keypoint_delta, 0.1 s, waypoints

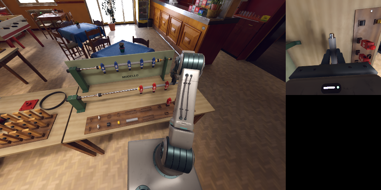R 289 615 677, -1 100 0, 22 0 -98, 20. Base. Camera 764, 0 76 65, 100 0 0

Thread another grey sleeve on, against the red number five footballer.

R499500500500500515507500484 B500500501
